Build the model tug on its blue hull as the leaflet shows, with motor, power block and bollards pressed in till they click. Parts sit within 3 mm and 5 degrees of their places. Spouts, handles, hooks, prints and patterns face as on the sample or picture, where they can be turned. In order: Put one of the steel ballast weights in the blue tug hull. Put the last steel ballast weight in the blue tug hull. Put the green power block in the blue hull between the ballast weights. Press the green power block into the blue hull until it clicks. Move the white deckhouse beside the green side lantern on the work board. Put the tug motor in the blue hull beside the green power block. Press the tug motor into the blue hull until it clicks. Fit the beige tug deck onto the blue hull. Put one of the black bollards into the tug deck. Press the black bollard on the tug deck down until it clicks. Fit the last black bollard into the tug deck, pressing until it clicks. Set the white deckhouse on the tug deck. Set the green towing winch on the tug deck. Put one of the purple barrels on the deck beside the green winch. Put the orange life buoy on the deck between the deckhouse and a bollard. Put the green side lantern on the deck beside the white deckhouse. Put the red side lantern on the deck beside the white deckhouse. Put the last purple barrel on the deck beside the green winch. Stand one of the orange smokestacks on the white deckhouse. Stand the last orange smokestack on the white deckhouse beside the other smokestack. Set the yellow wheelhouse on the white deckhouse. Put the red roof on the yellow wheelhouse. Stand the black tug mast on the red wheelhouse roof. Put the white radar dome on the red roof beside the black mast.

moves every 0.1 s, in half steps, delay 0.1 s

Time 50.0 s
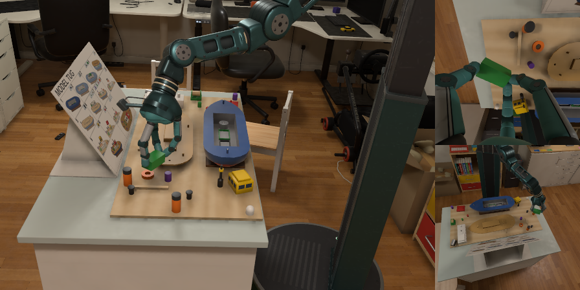C530 R471641478499600497549503587040t500438653i510506653m490506654e537569526

R543506582500488500500
R548506595502484500500
R549508599502480500500
R551508599500478498500
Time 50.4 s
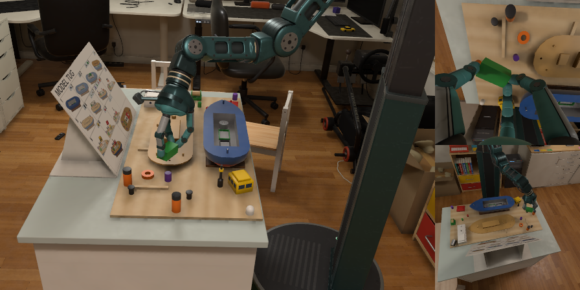C530 R479642493498600498542503591040t500438653i510506653m490506654e548583537

R551508599500480498500
R549508599502480498500
R549508599502480498500
R549508601500480498500
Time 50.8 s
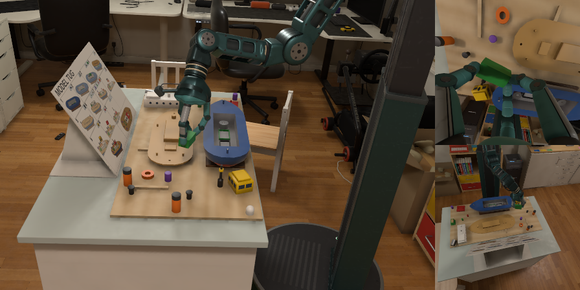C530 R490644514499600498528502596040t500438653i510506653m490506654e559591548

R549510601500480500500
R549510599500478500500
R551508599502478498500
R549508599502480498500
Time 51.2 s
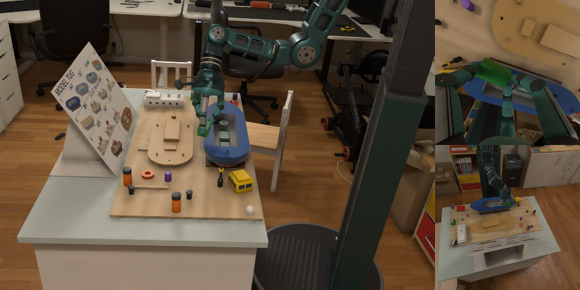C530 R500646534499600498514503599040t500438653i510506653m490506654e569595556

R548510595500482498500
R544512590500484498500
R537512576502490500500
R529514557502494500500
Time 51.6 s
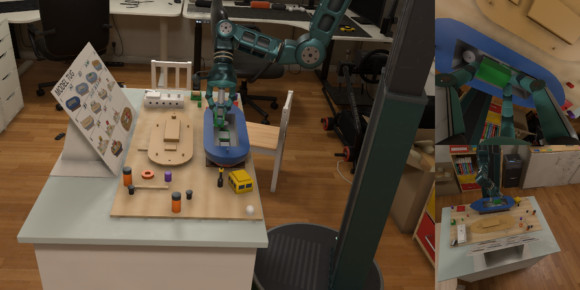C530 R510648554500600497501503600040t500438653i510506653m490506654e575597561

R517516536
R508516519
R503510508
hold
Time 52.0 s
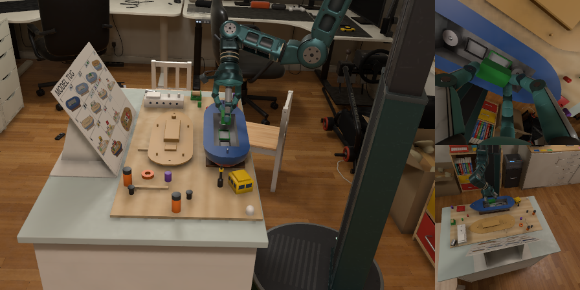C530 R514651562500600498498502600040t500438653i510506653m490506654e577598562

hold
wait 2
R498504498500500498500
R496510498502500498500
R496520498505500494500
